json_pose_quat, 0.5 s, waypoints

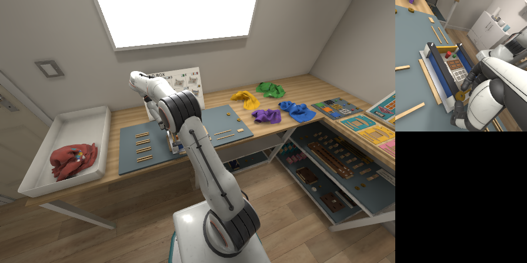R 612 93 81, 0 0 -100, -83 -56 0, 16, tips 24 39 155, 24 92 156, 9 61 100, -14 58 86, -31 55 78. Base. Camera 17 131 669, 64 -23 -74, -34 -94 0
{"arm": {"position": [0.612, 0.093, 0.081], "rotation": [0.002, -0.884, 0.467, -0.001], "gripper": 0.016, "thumb": [0.024, 0.039, 0.155], "index": [0.024, 0.092, 0.156], "middle": [0.009, 0.061, 0.100], "ring": [-0.014, 0.058, 0.086], "little": [-0.031, 0.055, 0.078]}, "base": [0.000, 0.000, 0.000]}

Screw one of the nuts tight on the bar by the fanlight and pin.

{"arm": {"position": [0.612, 0.090, 0.081], "rotation": [0.000, -0.998, -0.067, 0.001], "gripper": 0.015, "thumb": [0.024, 0.041, 0.154], "middle": [0.009, 0.061, 0.106], "ring": [-0.014, 0.056, 0.092], "little": [-0.030, 0.055, 0.084]}}
